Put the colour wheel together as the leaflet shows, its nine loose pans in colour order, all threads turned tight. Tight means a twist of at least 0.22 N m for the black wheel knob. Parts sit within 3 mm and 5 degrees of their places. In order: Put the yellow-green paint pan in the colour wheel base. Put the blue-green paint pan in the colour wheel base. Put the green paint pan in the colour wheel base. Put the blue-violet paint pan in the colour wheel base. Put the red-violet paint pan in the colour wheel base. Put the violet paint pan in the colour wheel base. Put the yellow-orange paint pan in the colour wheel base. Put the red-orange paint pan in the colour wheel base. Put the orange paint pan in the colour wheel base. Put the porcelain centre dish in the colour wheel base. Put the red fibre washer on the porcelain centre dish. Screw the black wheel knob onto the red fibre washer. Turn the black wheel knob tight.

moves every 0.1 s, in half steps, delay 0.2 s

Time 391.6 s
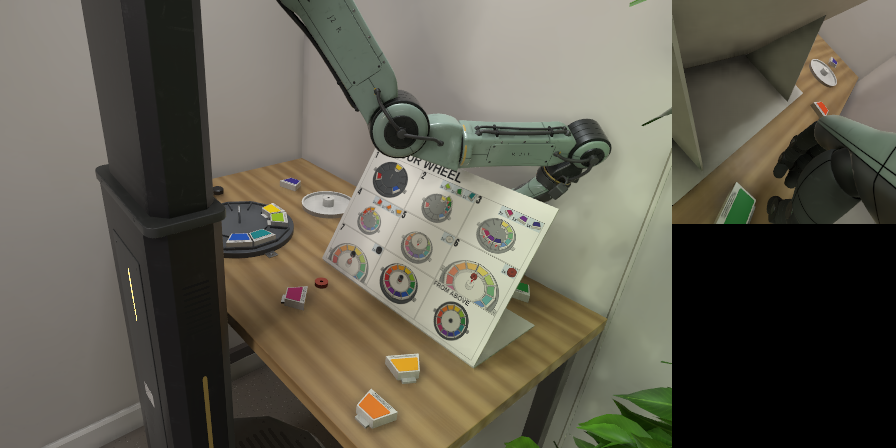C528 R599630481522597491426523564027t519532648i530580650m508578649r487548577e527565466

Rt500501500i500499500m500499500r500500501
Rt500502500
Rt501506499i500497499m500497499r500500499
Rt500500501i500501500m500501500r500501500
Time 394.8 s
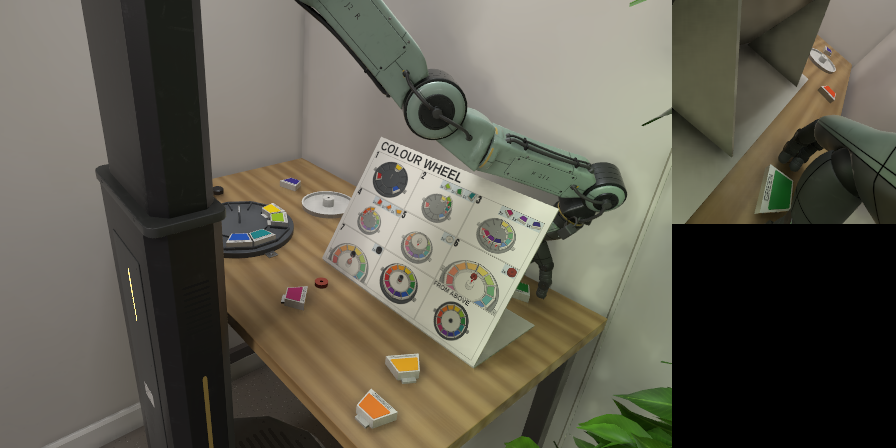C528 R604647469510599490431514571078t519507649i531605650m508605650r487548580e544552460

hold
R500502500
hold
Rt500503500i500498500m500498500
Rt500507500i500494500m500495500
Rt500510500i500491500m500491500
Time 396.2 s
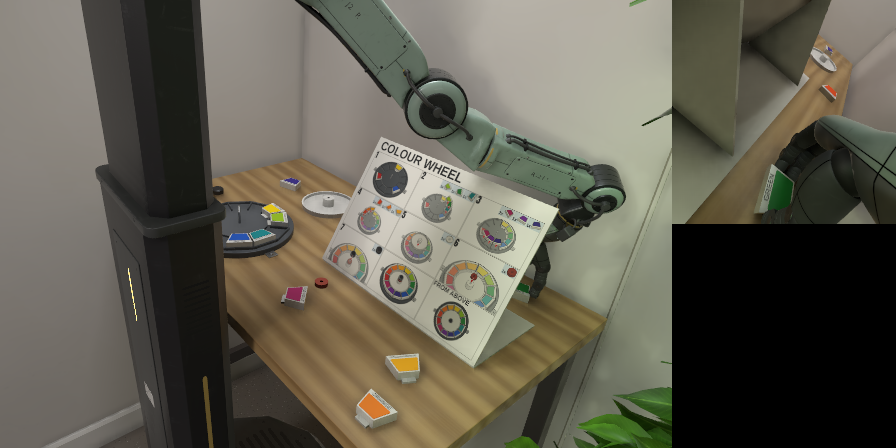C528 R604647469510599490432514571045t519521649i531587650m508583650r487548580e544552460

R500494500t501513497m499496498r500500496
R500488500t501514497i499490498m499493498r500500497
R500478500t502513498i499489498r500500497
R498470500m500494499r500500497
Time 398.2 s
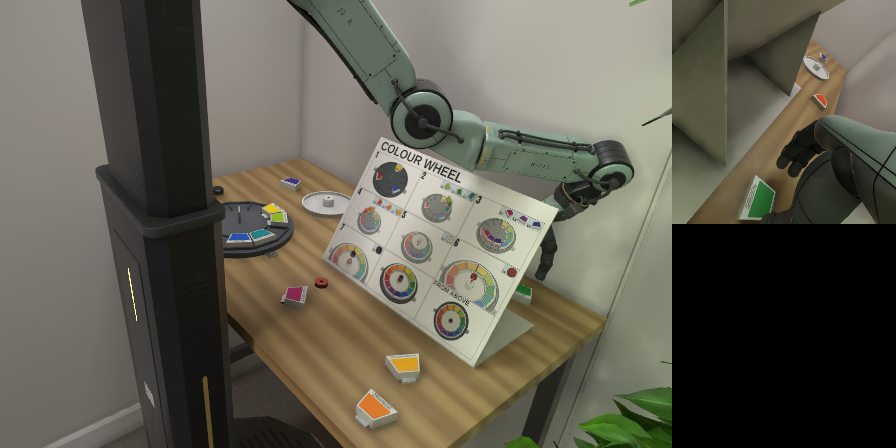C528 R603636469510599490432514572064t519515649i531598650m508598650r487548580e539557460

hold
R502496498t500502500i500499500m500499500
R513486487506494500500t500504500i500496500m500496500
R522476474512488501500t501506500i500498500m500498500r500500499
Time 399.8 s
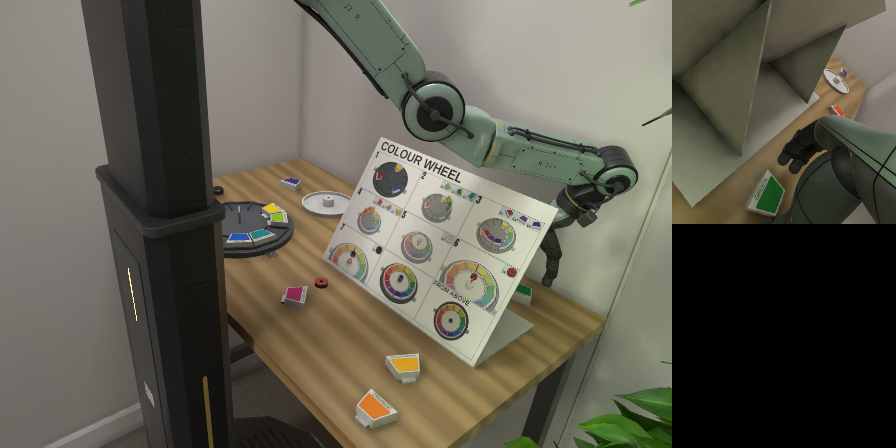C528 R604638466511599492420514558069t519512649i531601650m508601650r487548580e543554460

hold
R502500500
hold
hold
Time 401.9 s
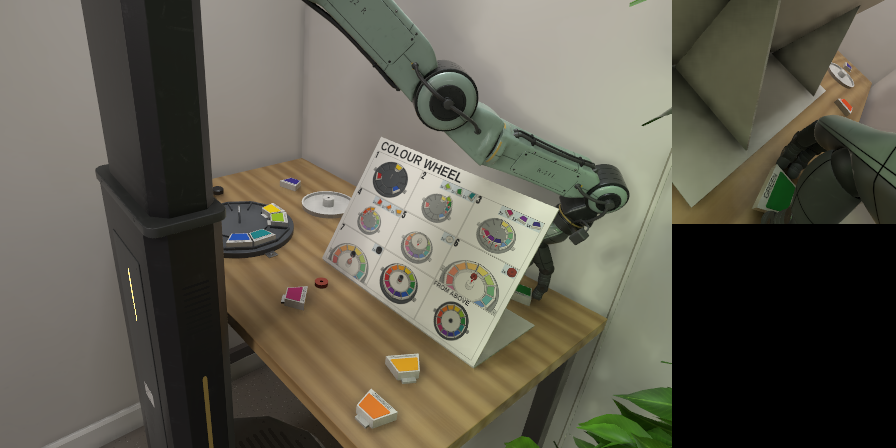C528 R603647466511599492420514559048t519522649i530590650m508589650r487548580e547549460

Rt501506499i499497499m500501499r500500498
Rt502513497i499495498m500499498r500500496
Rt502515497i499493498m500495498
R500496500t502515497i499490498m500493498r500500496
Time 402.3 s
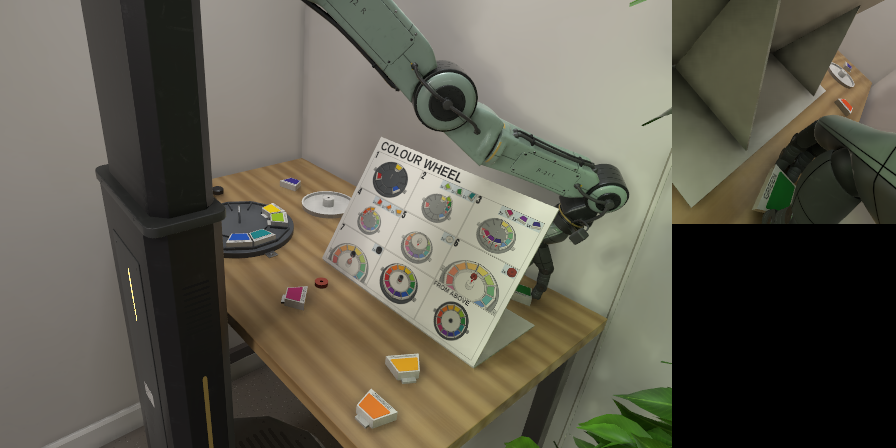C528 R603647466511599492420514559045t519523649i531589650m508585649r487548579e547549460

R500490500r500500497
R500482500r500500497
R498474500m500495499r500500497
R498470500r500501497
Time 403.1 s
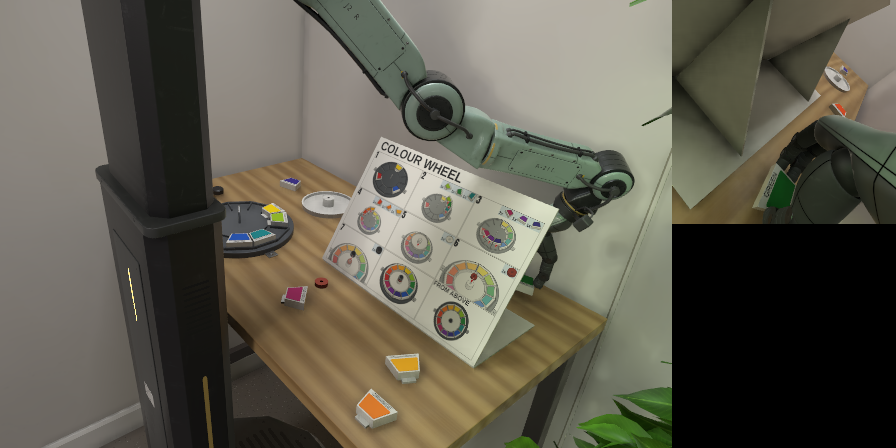C528 R603639466512599492420514559042t519525648i531589650m508584649r487549570e542554460

hold
Rr500502499
hold
hold
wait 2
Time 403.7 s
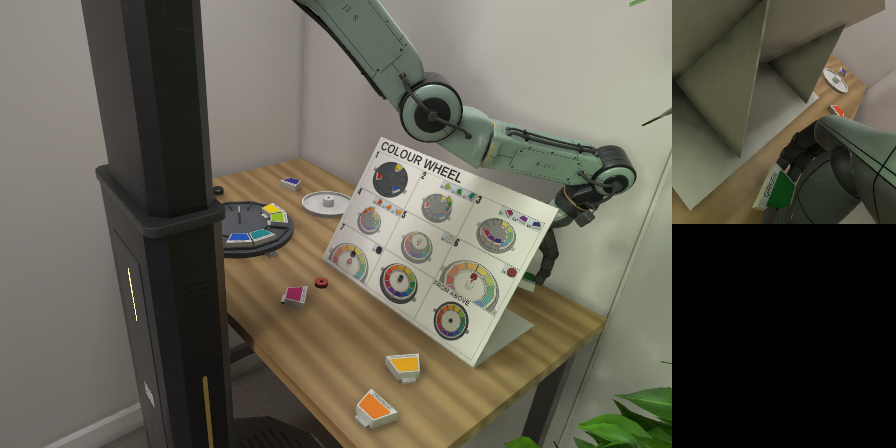C528 R603638466511599492420514559042t519525648i531589650m508584649r486552568e542554460

R499482510500500496500
R496468522499500490500
R488468535499500486500
R485472545501498482500
R482474555501498480500
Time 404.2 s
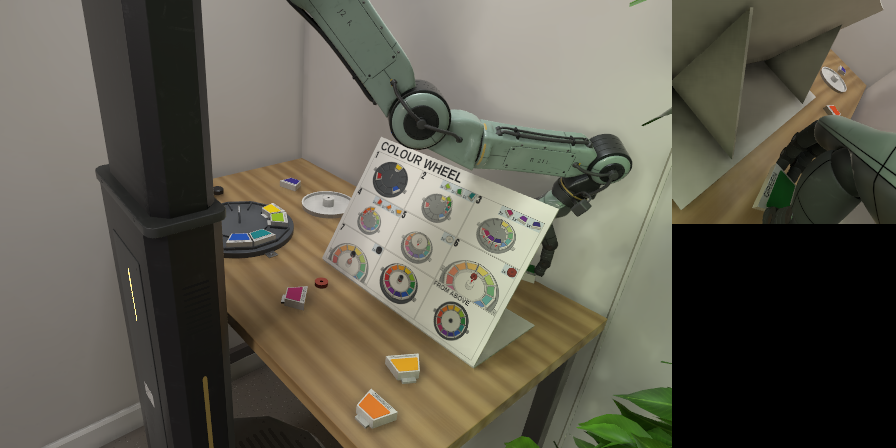C528 R603634470516598491421518559042t519525648i531589650m508584649r486552568e538558461

R478474564498498476500
R477474568498496474500
R467472578500492474500
R455470595500488472500
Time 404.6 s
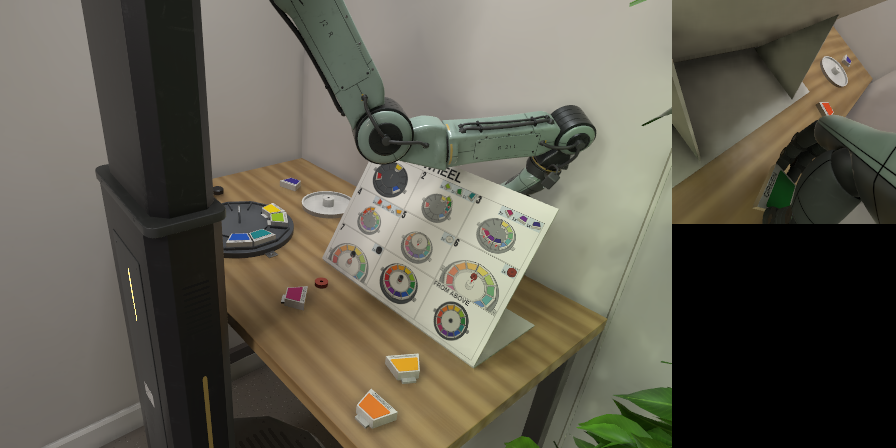C528 R600628482533594491424532557042t519525648i531589650m508584649r486552568e524567466

R441472600500486476500
R429476599501482482500
R420482592503480488500
R414490584504478496500
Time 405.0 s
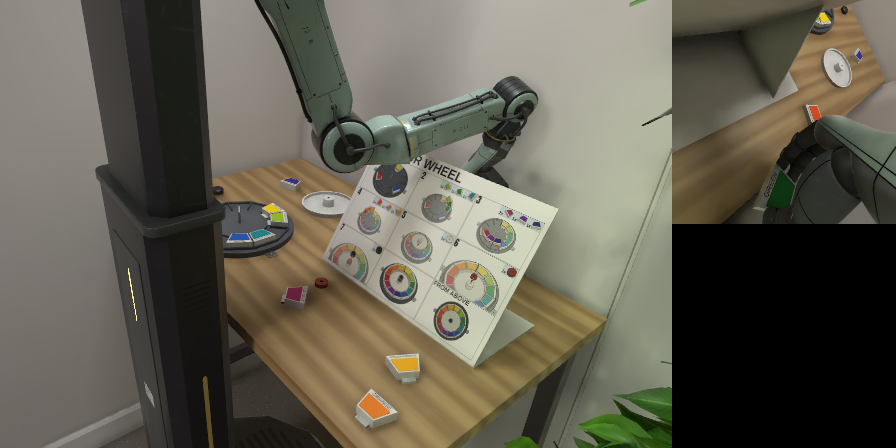C528 R588620506552585496426547548042t519525648i531589650m508584649r486552568e503575472

R409494581502476502500
R407498579502476504500
R407502577500476506500
R407508575501474508500
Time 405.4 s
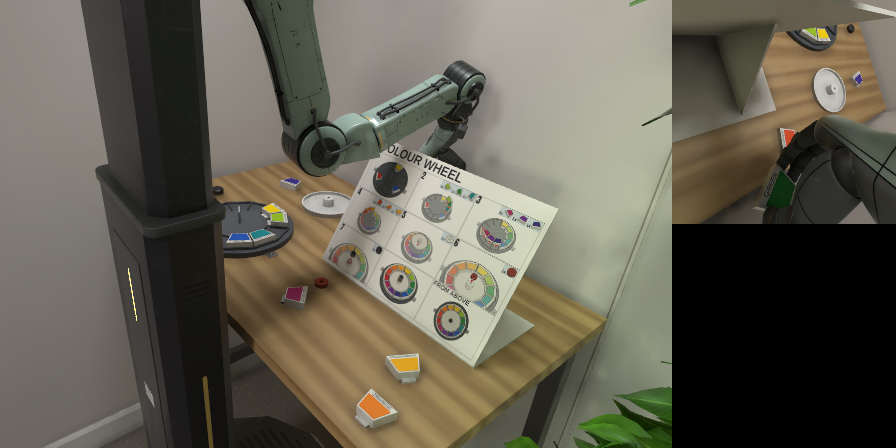C528 R571618522554584504421549538042t519525648i531589650m508584649r486552568e494578473

R407510577501474510500
R405514575499476512500
R405516573497476512500
R405518573497476512500
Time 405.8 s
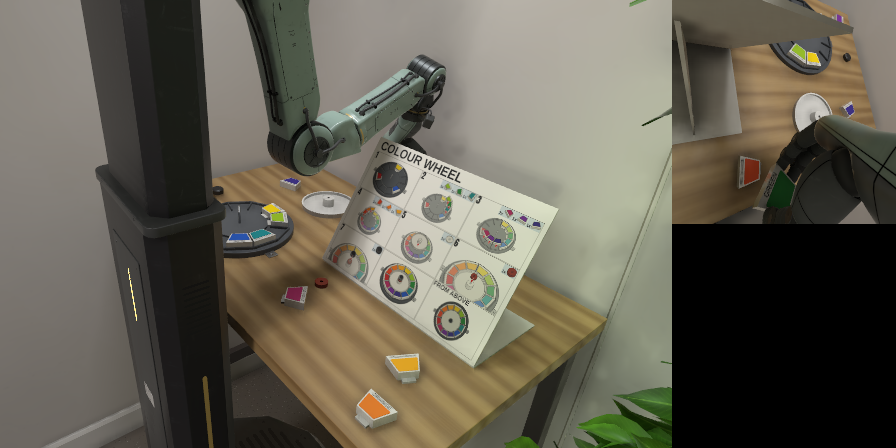C528 R547620542547587514412544520042t519525648i531589650m508584649r486552568e487579476

R401520569497476512500
R398522563495476512500
R394522556495476514500
R391520548495476514500
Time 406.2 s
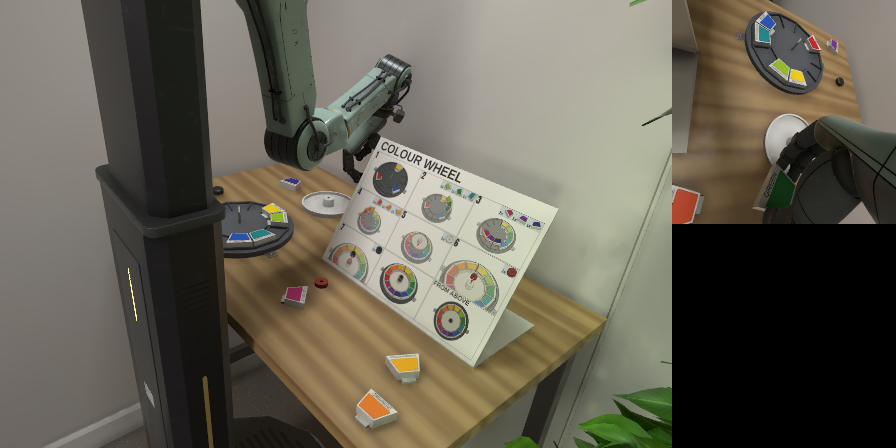C528 R525625557537591518407538502042t519525648i531589650m508584649r486552568e485578481

R389520542493476515500
R386518538491478515500
R384516534491478515500
R382516530489476515500
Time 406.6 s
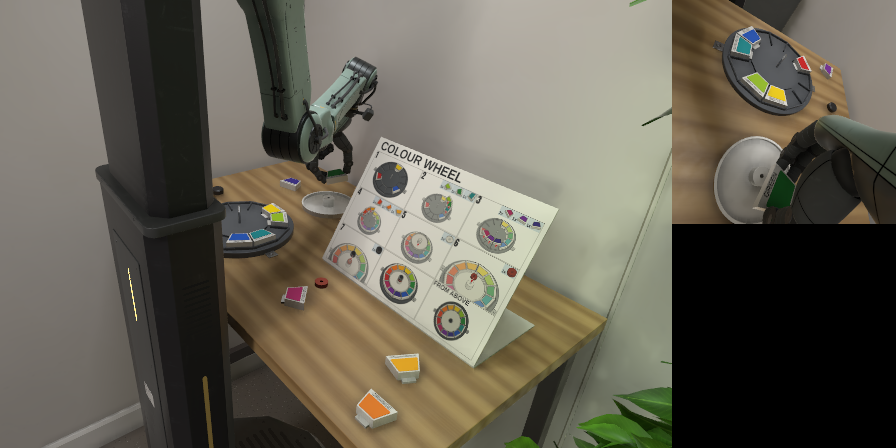C528 R503629565527595518406530486042t519525648i531589650m508584649r486552568e483577485

R384516528487476515500
R384516528487474515500
R396516525487476513500
R409518520489480511500
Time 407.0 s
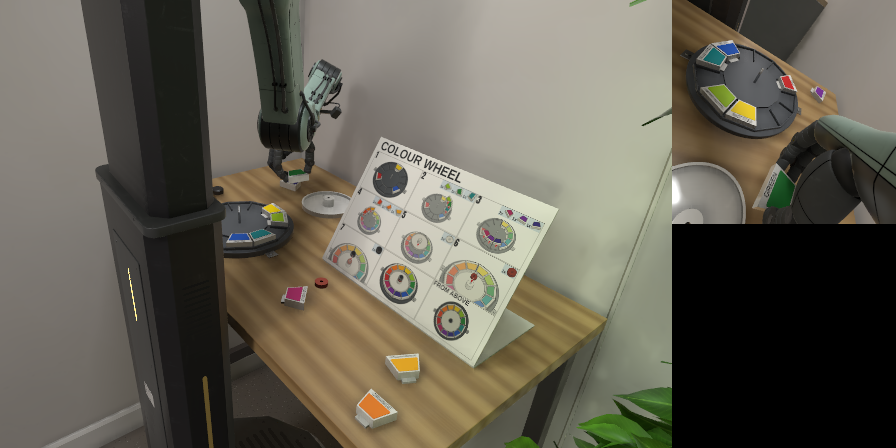C528 R473633573514598512408518464042t519525648i531589650m508584649r486552568e479574497

R435522517491484509500
R463526511494490506500
R484520503
R494508500t502514498m499494498
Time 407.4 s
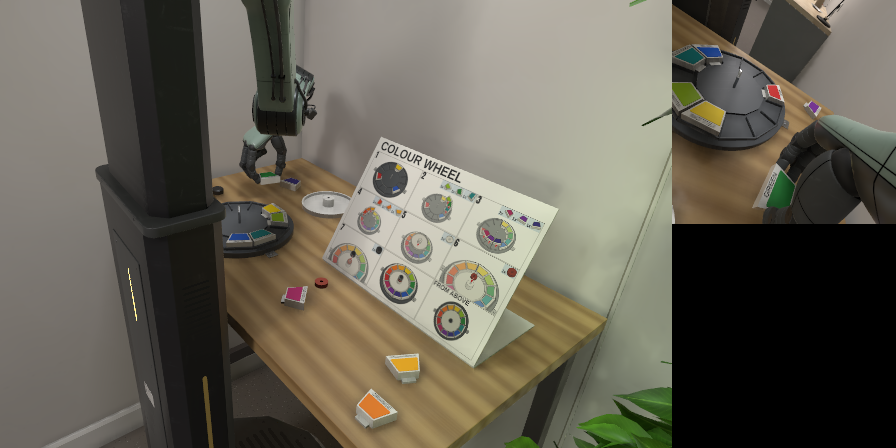C528 R459637576509599506413511453042t519525648i531589650m508584649r486552568e475571505

hold
hold
R502502500
R502514502500500496500
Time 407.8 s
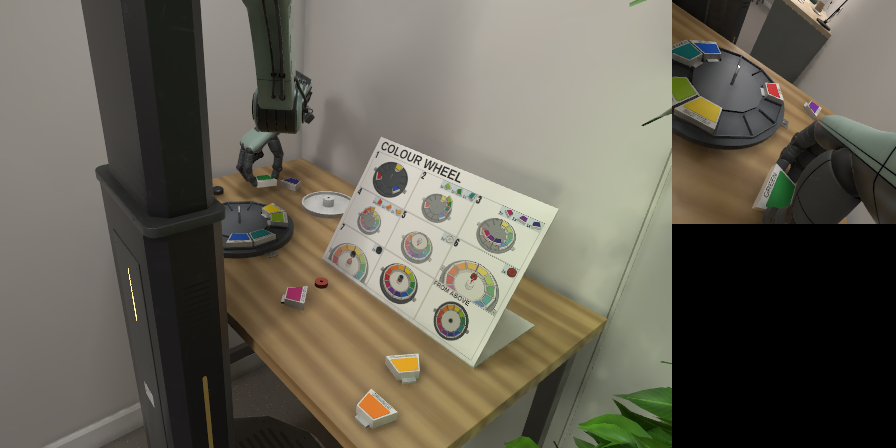C528 R457639576507600506413509452042t520524648i530588650m508583649r486552568e475571506

R500524504499500492500
R498526502
R500524500
R500518500
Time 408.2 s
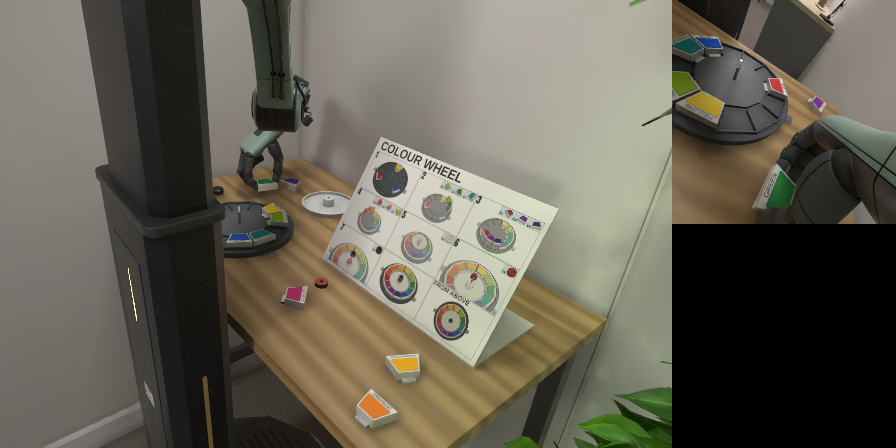C528 R457643576511599506413512452042t520524648i530588650m508583649r486552568e474570507

R500512500
R500508500
R500506500
hold
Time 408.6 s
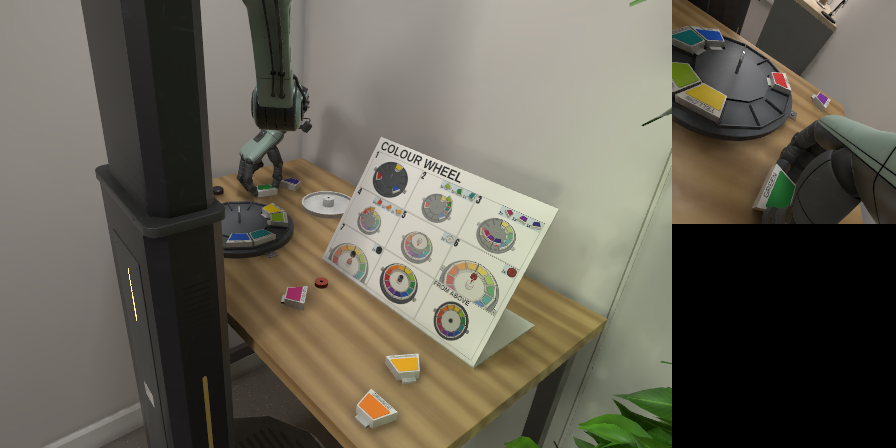C528 R457647576511599506413512452042t520524648i530588650m508583649r486552568e474570508

hold
Rt501511498i500493499m500496499
R500500500t500504500i500498500m500499500
Rt500499500i500501500m500501500
hold
R500498500t500499500i500501500m500501500
R502496500i500501500m500501500
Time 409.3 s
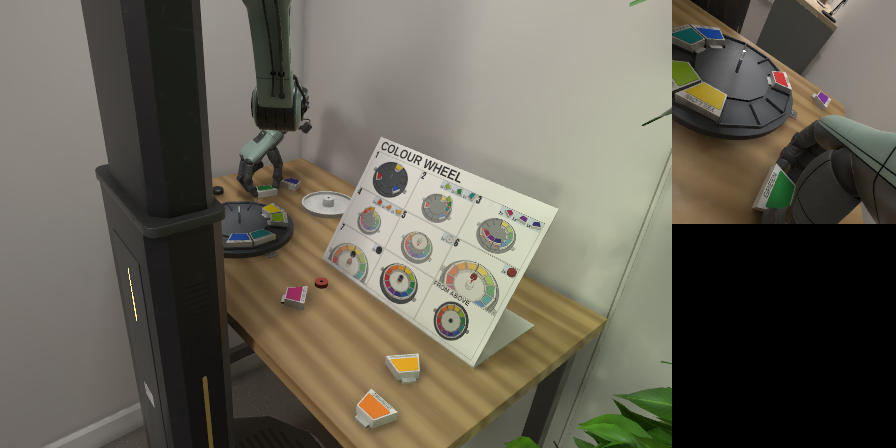C528 R457647576511599506413513452045t520523649i531590650m508584649r486552568e474570508

R502486500t500497500i500503500m500503500
R500474500500504500500t500494500i500506500m500509500r500498503
R500462500498514502500t500491500i500509500m500513500r500499506
R500456500498526502500t500490500i500511500m500514501r500499506
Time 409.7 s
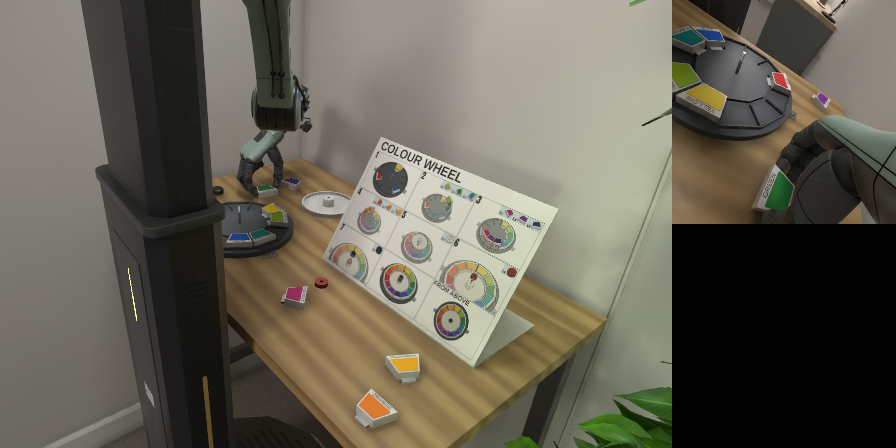C528 R458645576511599506413512453049t519521649i531592650m508586649r486552568e474570507

R500466502498542504500t500489500i500511500m500512501r500499507
R502482502498554506500t500490500i500510500m500510500
R502490502499560508500t500494500i500505500r500498505
R502492502499562508500m500504500
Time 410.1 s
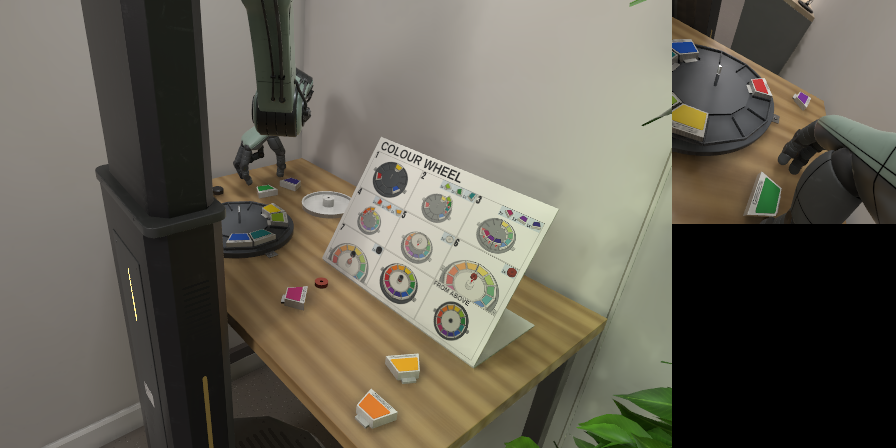C528 R457637577509600503404510475076t519508649i531605650m508603650r486550576e476573501

R502492500501564508500
R502494500502564506500
R500494500502562506500
R500494500504562506500
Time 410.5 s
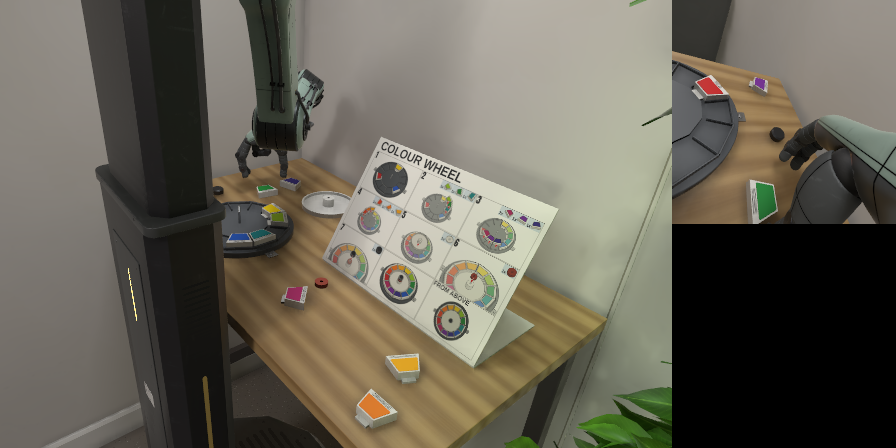C528 R458635577505600499402505517085t519504649i531609650m508608650r486548580e477576492

R502496500504562504500
R502498498504560504500
R500502498506556504500
R500508500506548502500
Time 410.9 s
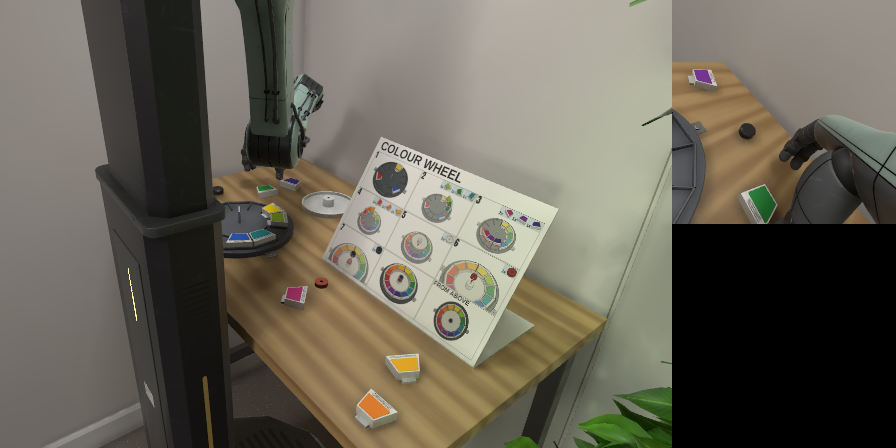C528 R458634577499600499424500565085t519504649i531609650m508608650r486548580e475580474

R500520500504534502500
R500530498502520500500
R500522500502510500500
hold
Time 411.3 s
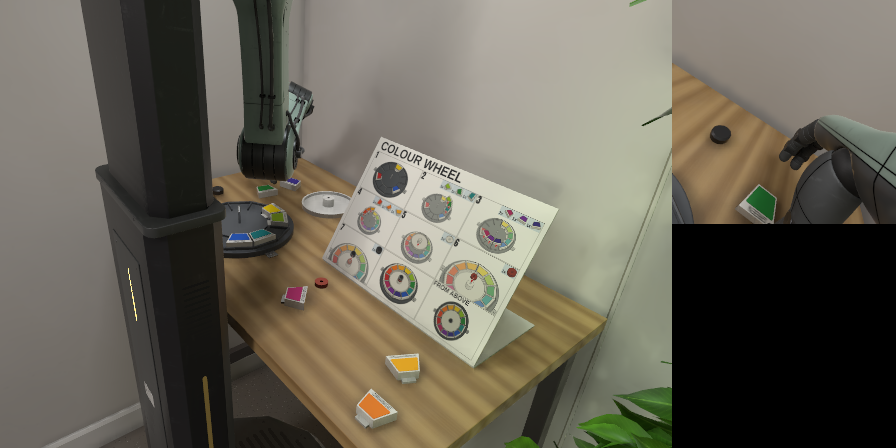C528 R458636577498600503449496586085t519504649i531609650m508608650r486548580e474580466

hold
hold
R502514498500496498500t500504500i500497500m500497500
R502526498500494498500t500507500i500494500m500493500
R502532498t500510500i500491500m500490500
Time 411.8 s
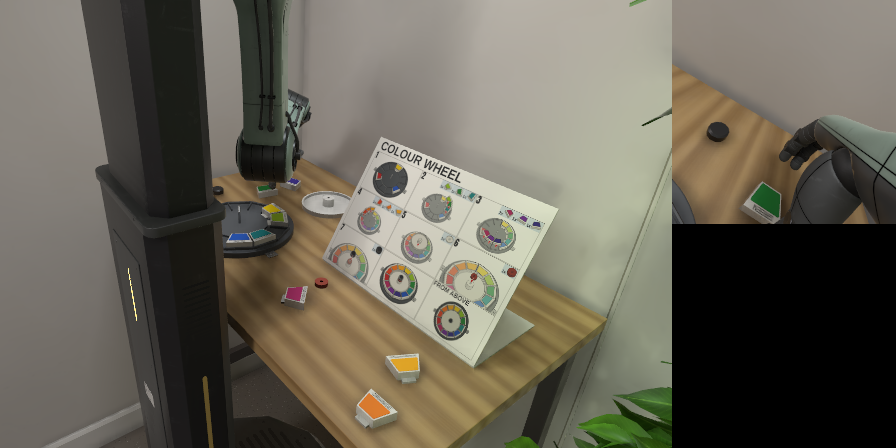C528 R458639577498600504451496587085t519504649i531608650m508608650r486548580e474580465

R500532500t500511500i500490500m500489500
R500526500t500511500i500489500m500489500
R500514500502500500500t500510500i500489500m500489500
R500506498t500509500i500489500m500489500
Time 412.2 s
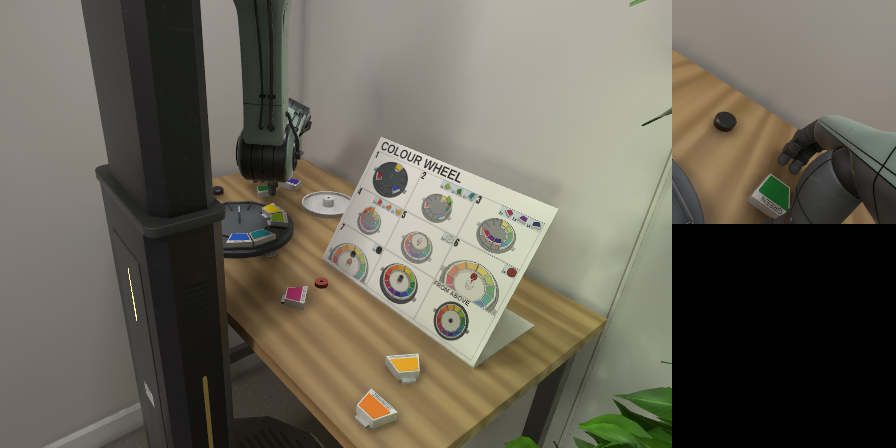C528 R458646577498600503449496586062t519516649i531598650m508597650r486548580e474580466

Rt500509500i500489500m500489500
R500500500t500509500i500489500m500494500
Rt500509500i500494500m500494500
Rt500502499i500499499m500498499
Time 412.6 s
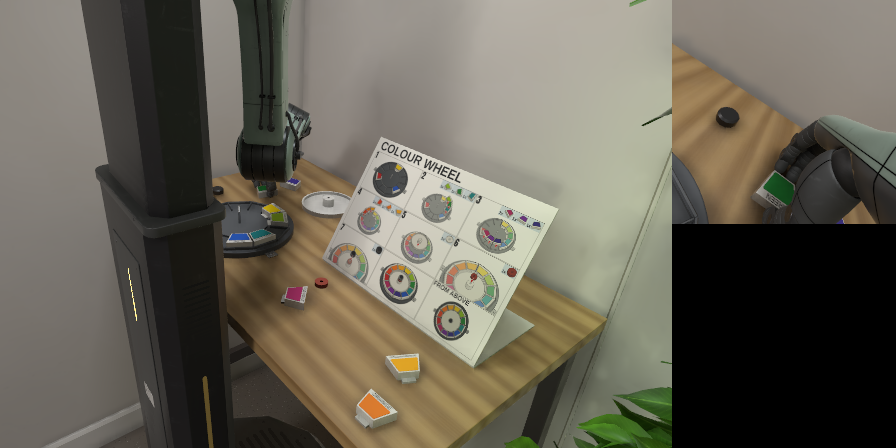C528 R458647577498600504449496586040t519526649i531585650m508584650r486548580e474580466

Rt501507498i499496499m500495498r500501498
R500496500t501513497i499493498m500493497r500500496
R500488500t501515496
R500478500t501517496i499492498m500491497r500500497
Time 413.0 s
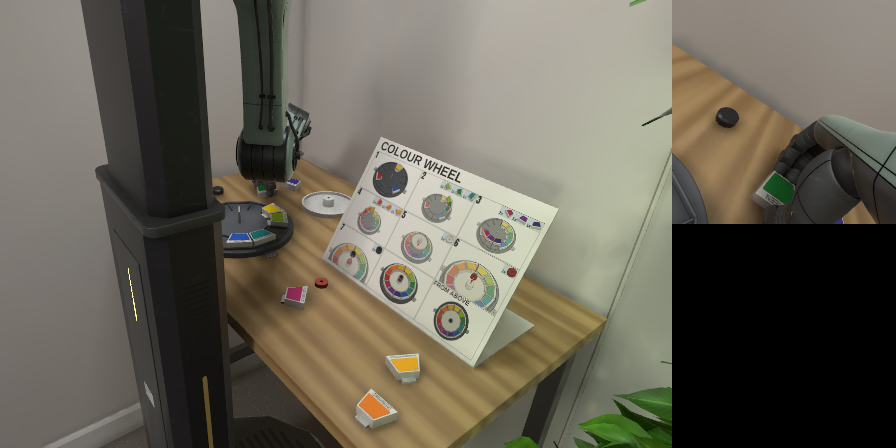C528 R458647577498600504449496586036t519527649i531582650m508582650r486548579e474580466

R500470500i499492498r500500497
R500466500t501516497r500500497
R500468500r500501497
R500480500r500501497
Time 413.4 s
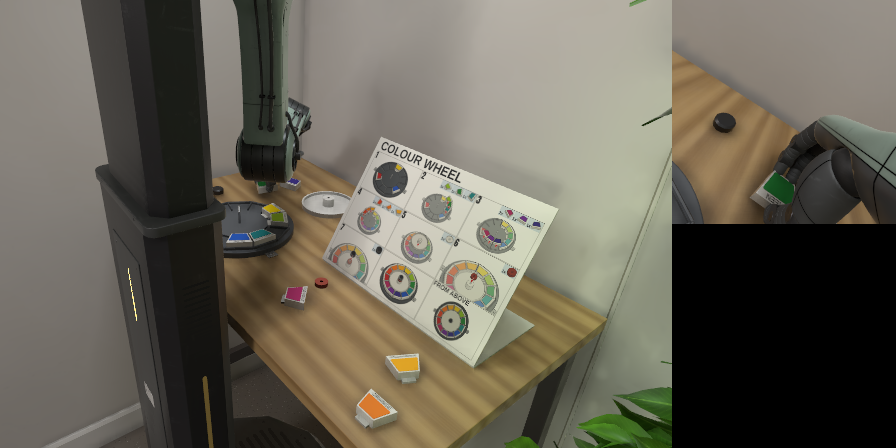C528 R458642577498600504449495586035t520528648i531582650m508582650r486549574e474580465

hold
Rr500501497
hold
hold
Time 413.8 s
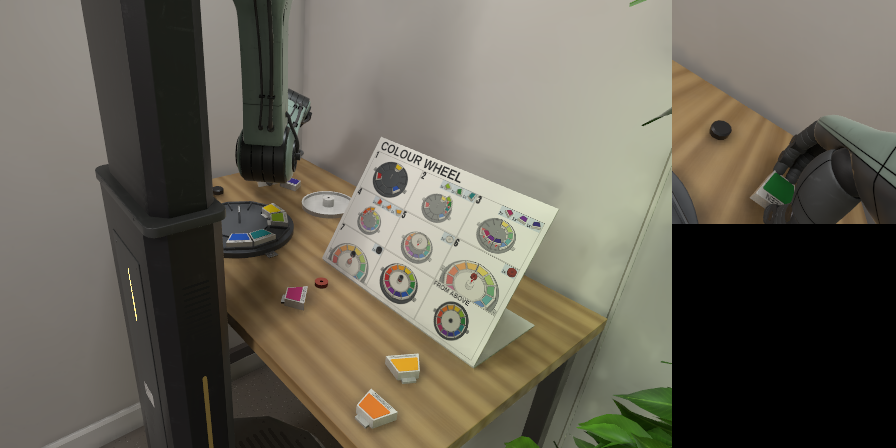C528 R458638577498600504449496586035t520527649i531581650m508581650r486550571e474580465

Rr500501498 B494500500
B484500500
B473500500
B463500500
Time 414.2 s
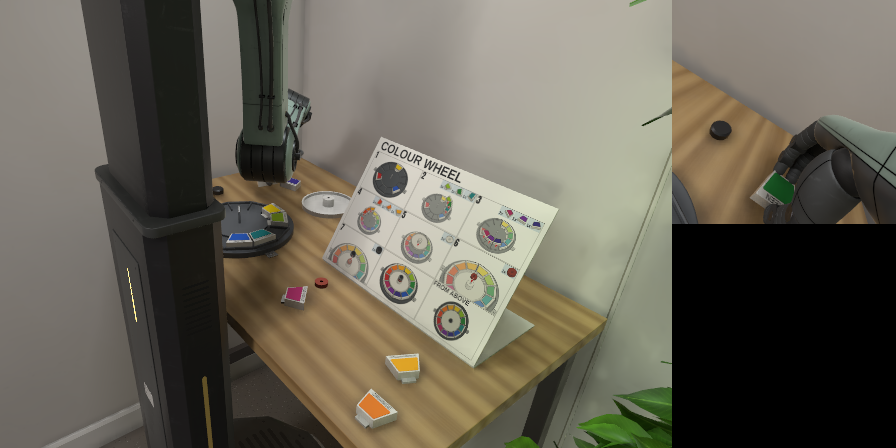C528 R457638576498600504449496586035t520527649i531581650m508581650r486551568e471580463

B455500500
B449500500
B445500500
B443500501
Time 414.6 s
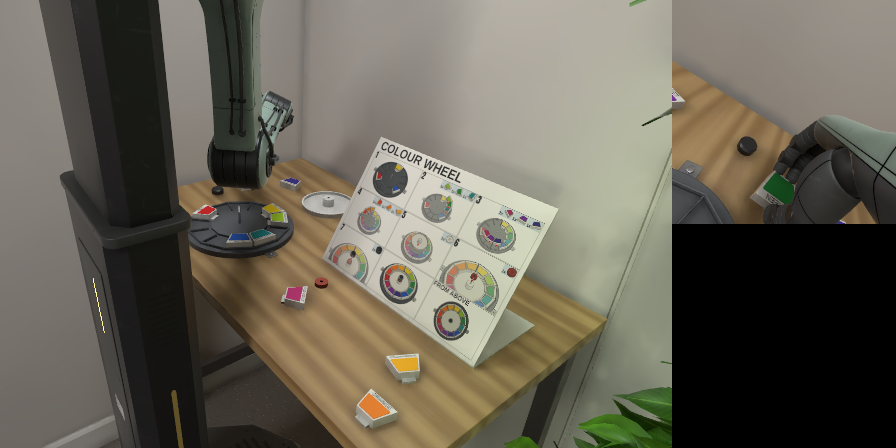C528 R445638567498600504449496586035t520527649i531581650m508581650r486551567e461580455

B444500501
B446500500
B451500500
B459500500
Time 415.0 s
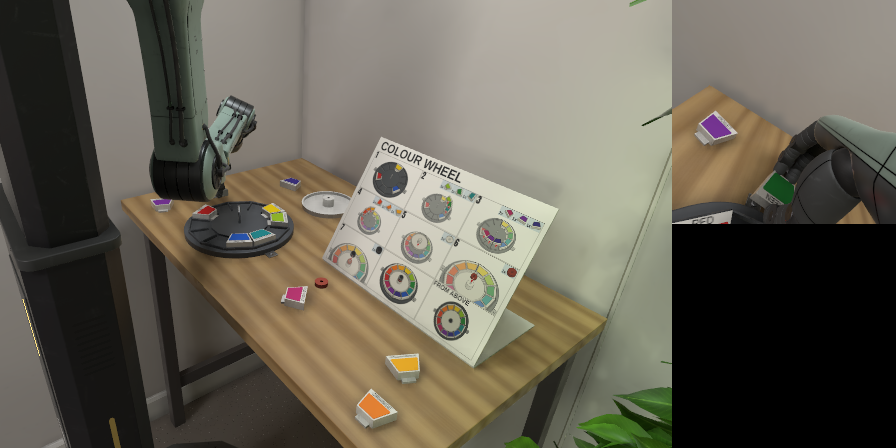C528 R425638552498600504449496586035t520527649i531581650m508581650r486551567e441580440

B468500500
B478500500
B490500500
hold
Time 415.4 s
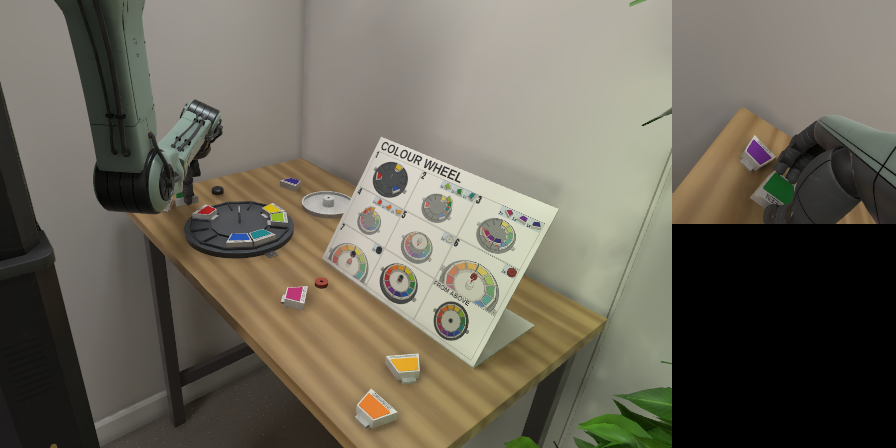C528 R409638540499600504449496586035t520527649i531581650m508581650r486551567e425580428

hold
R522478494498492500500 B500500500
R541456483496482498500
R556452476496478496500
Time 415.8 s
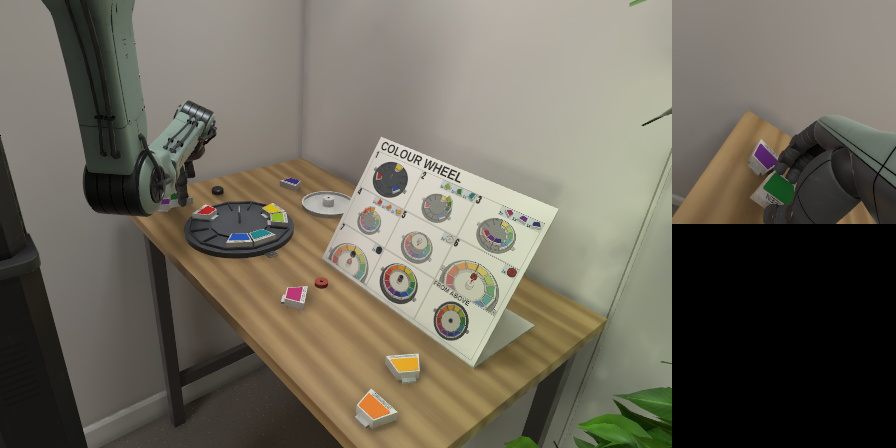C528 R409638539498600504449496586035t520527649i531581650m508581650r486551567e425580427

R572458473496476496500
R590466470494474496500
R602472467494476496500
R606478462496478496500
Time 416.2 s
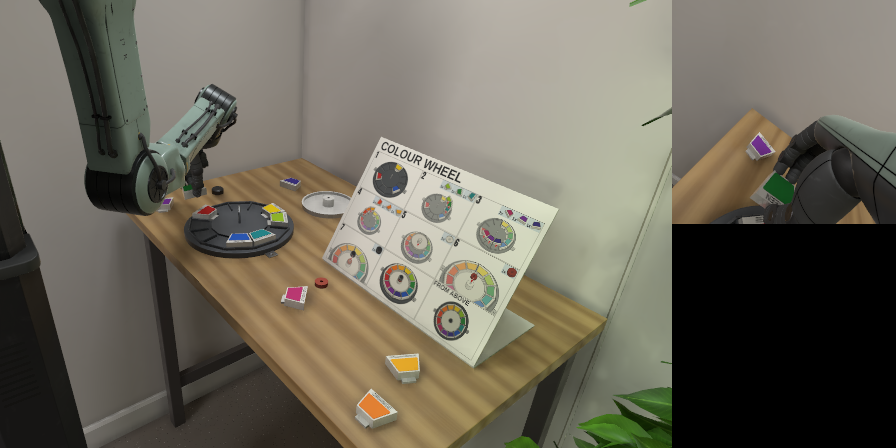C528 R421629534500600502436498577035t520527649i531581650m508581650r486551567e425580430

R605482458496478496500
R607488458494478496500
R609496458494476494500
R608510462493472492500
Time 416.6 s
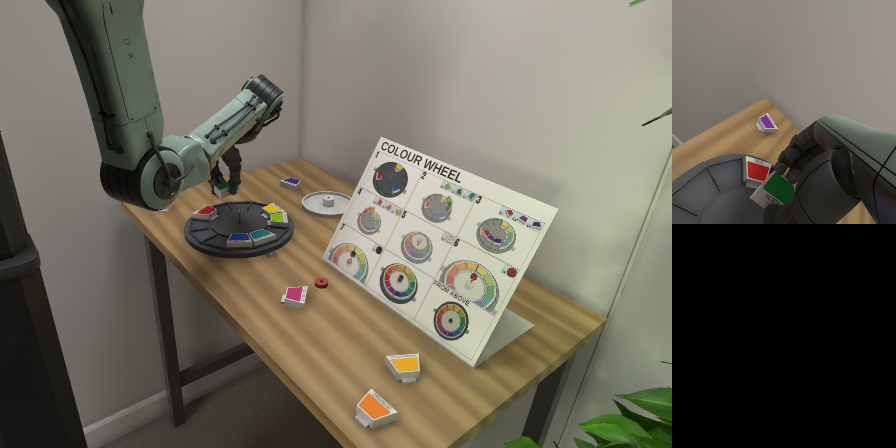C528 R446623525502600500423501563035t520527649i531581650m508581650r486551567e431579437

R598524465491470491500
R570542473491470489500
R543554483493474488500
R519550491495482490500
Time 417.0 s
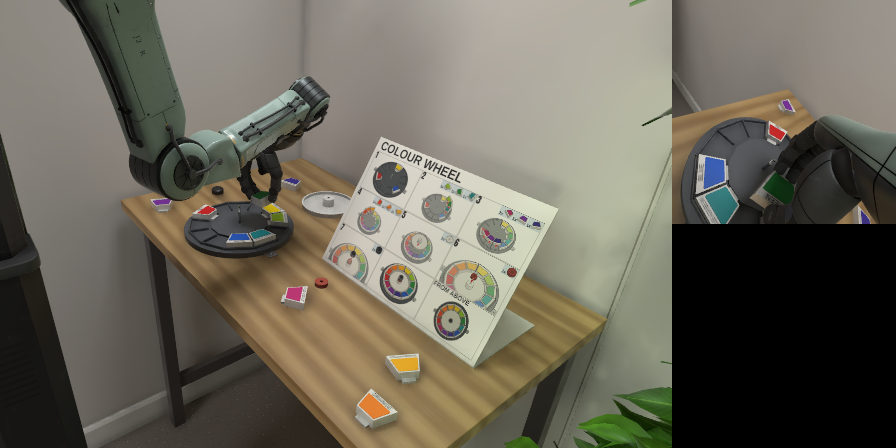C528 R468627517507600497411507546035t520527649i531581650m508581650r486551567e440577444

R506538496
R500520500500498498500
hold
hold
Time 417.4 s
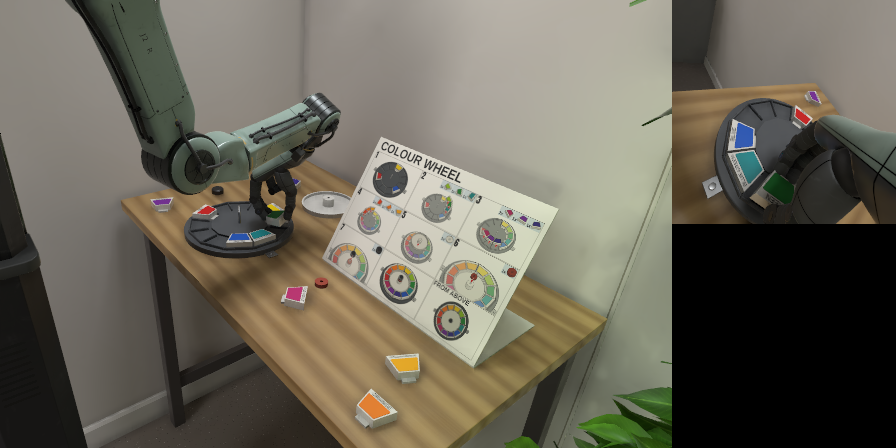C528 R472636515512599496407513536035t520527649i531581650m508581650r486551567e441577445

R500500498
hold
hold
R498510498500500498500
R496520496502500496500
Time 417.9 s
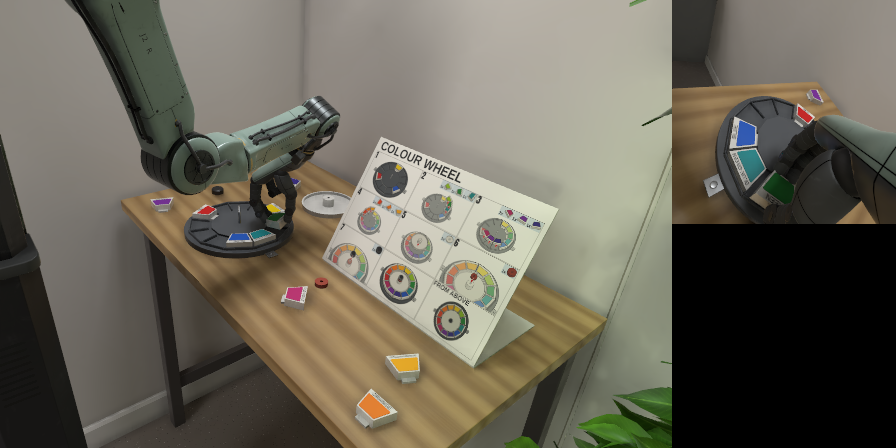C528 R472637515512599496407513535035t520527649i531581650m508581650r486551567e441577445

R496522498
R498520498
R500514502
R498506502
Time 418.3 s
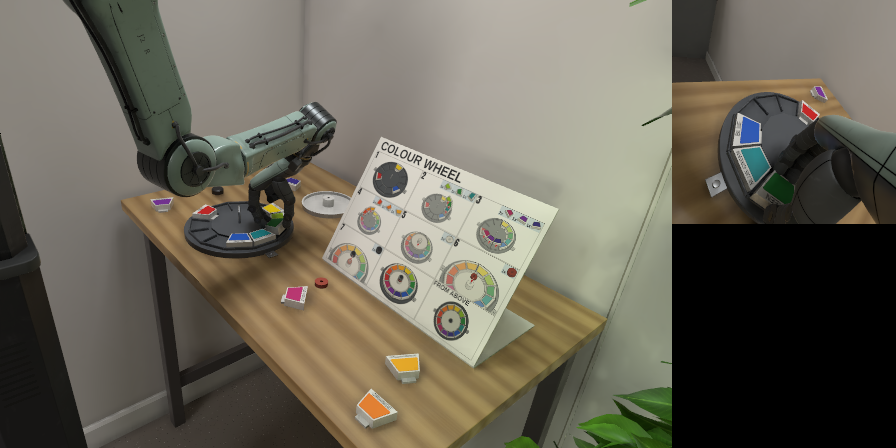C528 R472641515514599497408514535035t520527649i531581650m508581650r486551567e440577444

R494502502500500502500
R492502503502500504500
R496502502505500508500
R500502500505500512500
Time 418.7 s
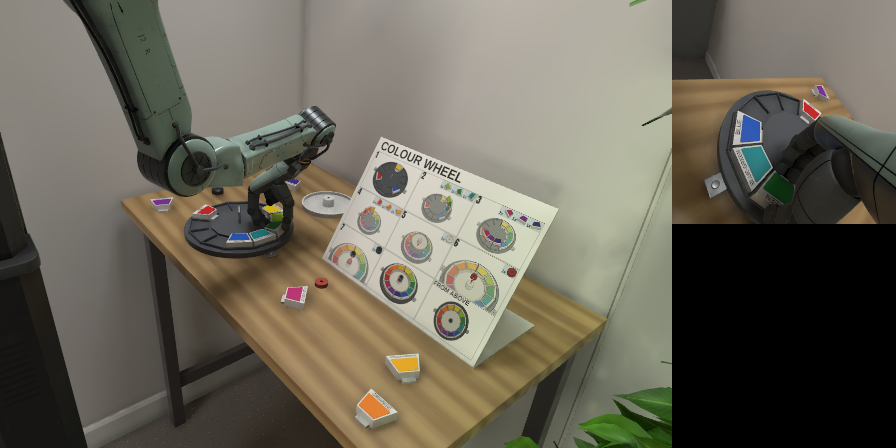C528 R471643515513599497407513535035t520527649i531581650m508581650r486551567e440577444

R504502498505500514500m499493498
R506504498505500514500
R506504498505500514500
R504504498503500512500
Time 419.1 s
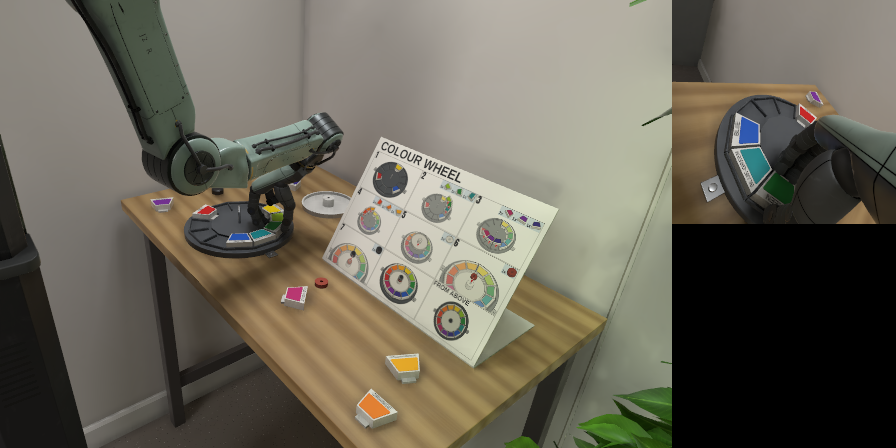C528 R471643515504600501407504536035t519527649i531581650m508581650r486551567e441577445

R504502500
hold
hold
Rt502512498i500494499m500494499
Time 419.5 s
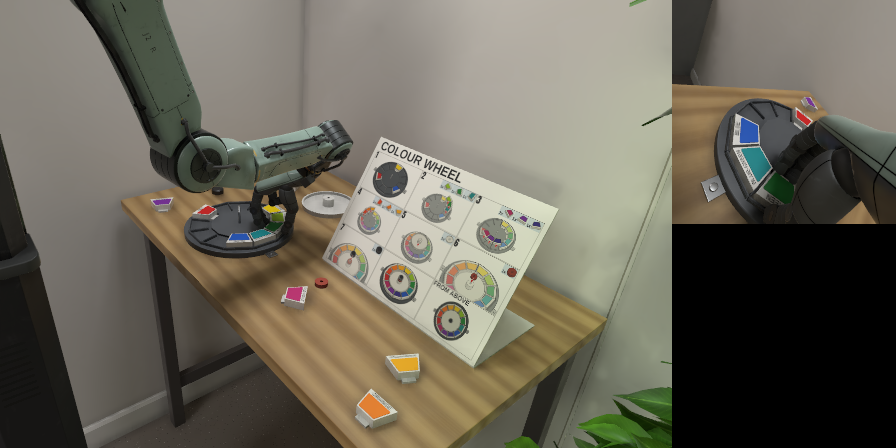C528 R471644515498600502407497536035t519528649i531581650m507582650r486551567e444576446

R500500500t501504500i500498500m500498500
Rt500499500i500501500m500501500
R500500498
Rt500499500i500501500
R500496500i500501500m500501500
R500486500t500497500i500503500m500503500
R500474504500502500500t500494500i500507500m500508500r500499503
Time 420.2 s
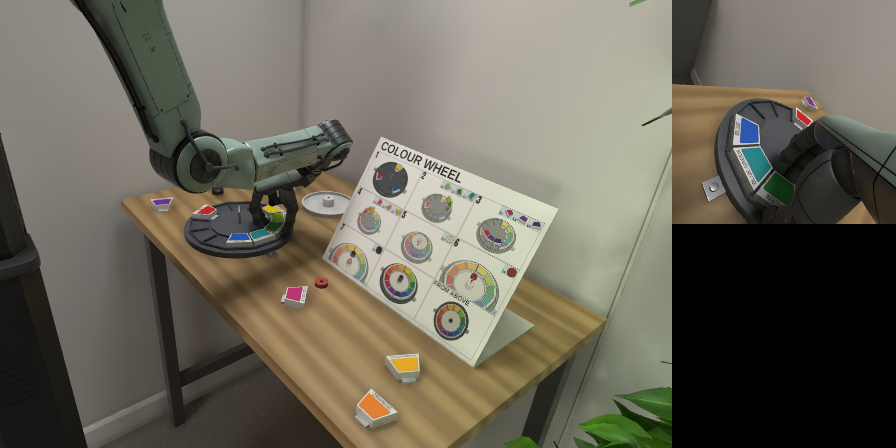C528 R471643515498600502407497536039t519525649i531583650m508583650r486551567e444576446

R501462520500514500500t500492500i500510500m500510500r500498507
R503458540500526500500t500490500i500511500m500511500r500497508
R503470566500542500500t500490500i500511500m500511500r500498508
R504486588500558500500t500489500i500511500m500511500
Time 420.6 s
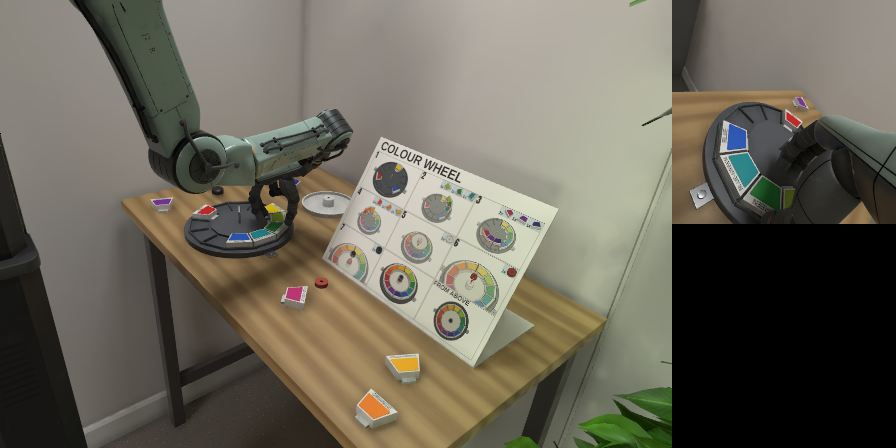C528 R471636519498600502411497545057t519517649i531594650m508594650r486549574e444576446

R507496596500564500500t500489500i500511500m500511500r500500503
R507498598502564500500t500493500r500501502
R505496598504564500500
R505496596504566500500r500500501
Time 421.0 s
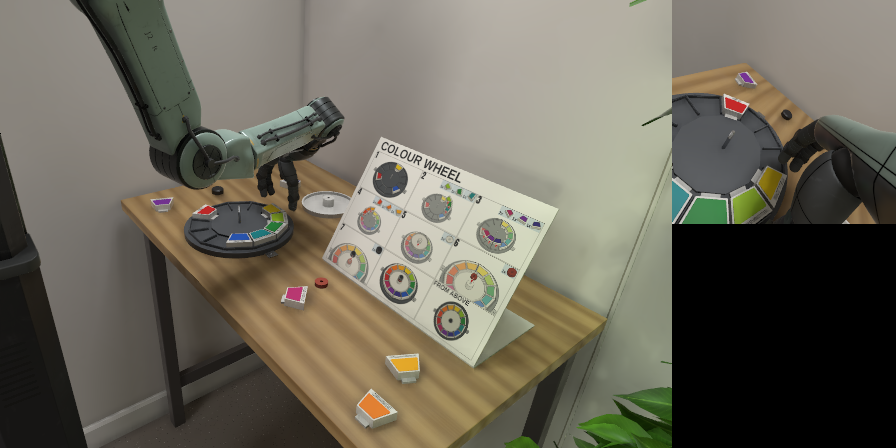C528 R473634540499600502440498580083t519504649i531607650m508607650r486548579e443576449

R507496592504564500500
R506498588504560498500
R506500582502556498500
R504500578504554498500
